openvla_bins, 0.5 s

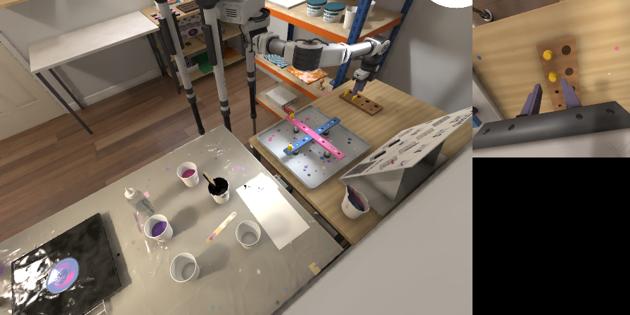R 604 -332 1064, 8 60 80, 82 -49 29, 38. Base. Camera 774, -9 -60 -79

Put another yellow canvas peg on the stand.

130 128 128 128 128 128 88 128 128 128
